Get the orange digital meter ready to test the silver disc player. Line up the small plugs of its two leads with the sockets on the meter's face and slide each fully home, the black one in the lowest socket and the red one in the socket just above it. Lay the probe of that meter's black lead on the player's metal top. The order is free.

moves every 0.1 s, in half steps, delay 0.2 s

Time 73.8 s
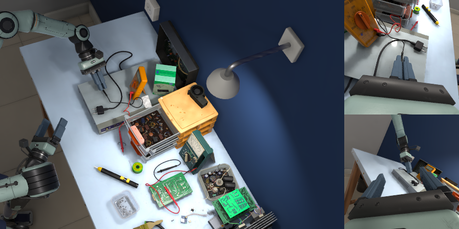C559 R442889462529489595570435471094e448829379 L482899505546565440420501440007e396822515

L498514494
L500510497
hold
L500504500
hold
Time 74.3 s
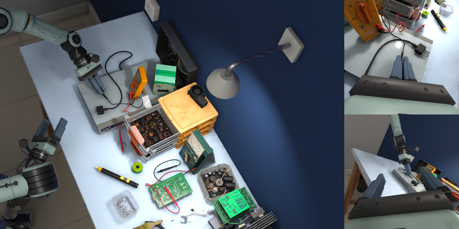C559 R442889462529489595570435471094e448829379 L482901503555564446430500428007e391820516

hold
L500500500500500500517
hold
hold
hold
hold
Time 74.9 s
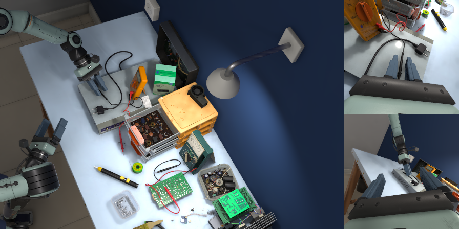C559 R442889462529489595570435471094e448829379 L482902503555564446430500428024e392820516

hold
L500496500
L500490500
L496474498500500500506
L485456496
L468436494500500500517
L444420492e446424475
L428410487500500500517e433410465
